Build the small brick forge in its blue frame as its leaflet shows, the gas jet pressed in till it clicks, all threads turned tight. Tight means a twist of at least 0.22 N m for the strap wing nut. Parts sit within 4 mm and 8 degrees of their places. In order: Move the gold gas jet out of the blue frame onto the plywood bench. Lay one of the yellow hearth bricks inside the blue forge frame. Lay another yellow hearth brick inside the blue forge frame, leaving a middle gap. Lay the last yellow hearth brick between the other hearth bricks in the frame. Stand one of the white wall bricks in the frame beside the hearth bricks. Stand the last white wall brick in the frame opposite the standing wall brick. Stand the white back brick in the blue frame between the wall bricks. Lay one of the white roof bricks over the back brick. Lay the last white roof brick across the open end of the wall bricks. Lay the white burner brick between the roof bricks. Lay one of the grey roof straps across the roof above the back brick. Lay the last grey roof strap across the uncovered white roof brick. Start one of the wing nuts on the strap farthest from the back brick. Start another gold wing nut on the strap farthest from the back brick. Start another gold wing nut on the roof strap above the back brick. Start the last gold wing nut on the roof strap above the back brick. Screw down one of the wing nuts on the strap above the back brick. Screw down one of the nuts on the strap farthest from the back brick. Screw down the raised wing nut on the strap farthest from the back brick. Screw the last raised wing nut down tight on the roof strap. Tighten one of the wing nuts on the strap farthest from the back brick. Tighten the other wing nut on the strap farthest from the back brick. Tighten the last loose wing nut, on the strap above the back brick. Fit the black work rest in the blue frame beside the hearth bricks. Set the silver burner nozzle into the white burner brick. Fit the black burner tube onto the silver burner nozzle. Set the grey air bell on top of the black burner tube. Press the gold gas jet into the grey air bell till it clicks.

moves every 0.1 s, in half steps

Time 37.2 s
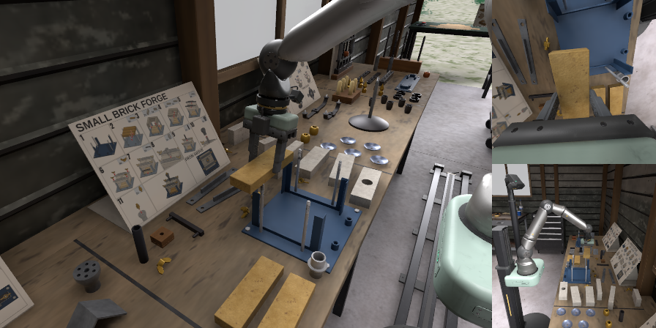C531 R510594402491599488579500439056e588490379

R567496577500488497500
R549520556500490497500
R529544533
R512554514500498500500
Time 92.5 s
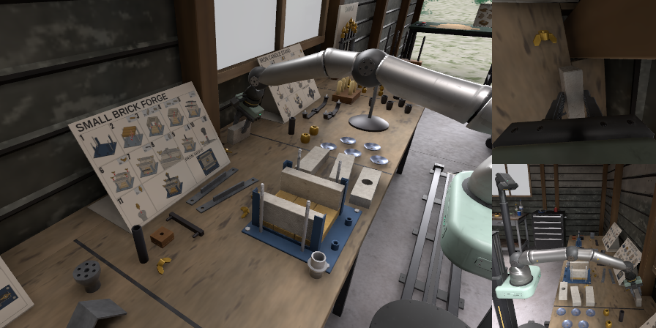C531 R491627525469591526429459558036e582553460

R498508501500500500490
R498508501500500500490
hold
hold
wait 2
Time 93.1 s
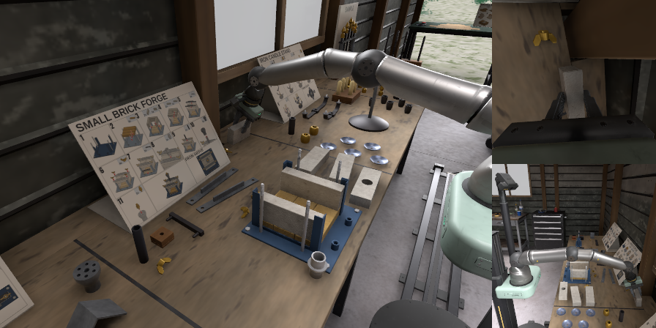C531 R491627525469591526429460558036e582554460

R504496499
R507484496
R509472492
R511468491500500500490
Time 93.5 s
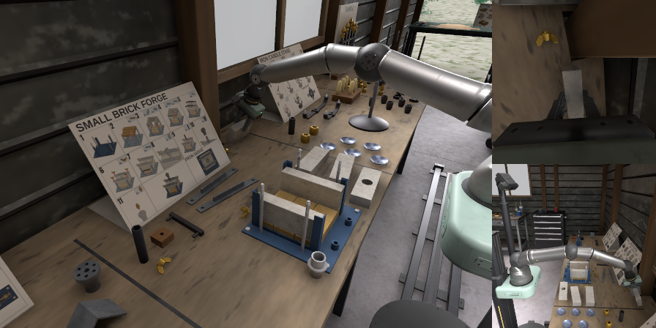C531 R492625524469591526429459558033e583548460

R509472492500500500490
R505484496500500500490
R502492499
hold
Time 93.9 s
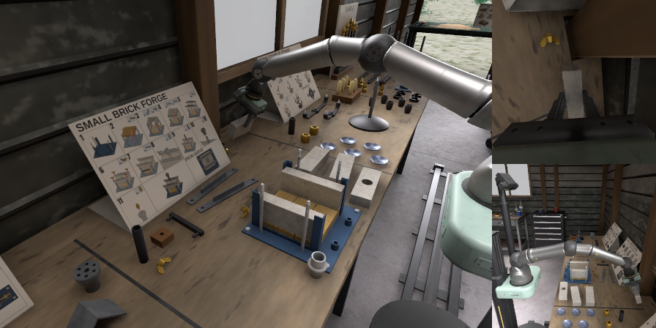C531 R493621523469591526429460558032e585544460

hold
hold
hold
R504494483499500498500
R508490464497498497500
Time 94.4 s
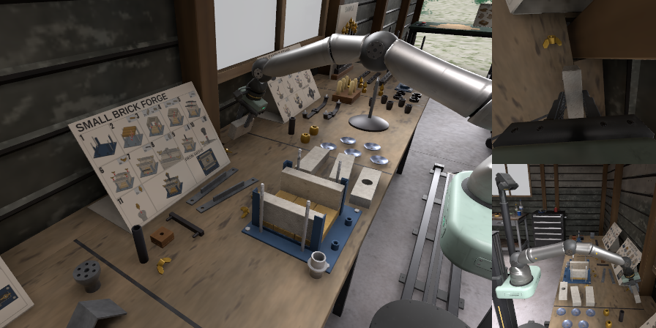C531 R494620521469592525429460558032e585542459

R514480437496498495500
R520476416493498492500
R524472402492498491500
R525472398491496492500
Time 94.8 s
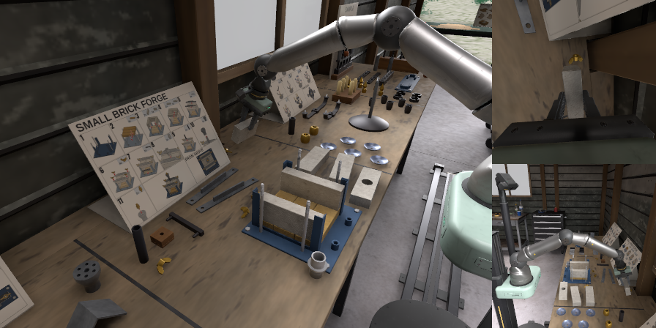C531 R498615502474594520426467558032e588527453

R525472398491496492500
R525472398492498491500
R524472397491498489500
R524472397489496491500
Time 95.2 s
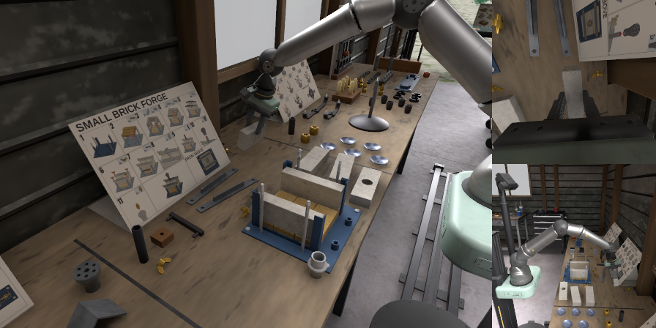C531 R504608479479597513423476558032e592514443

R524472400491496492500
R524472400492496491500
R524472397492496491500
R524472397491498492500
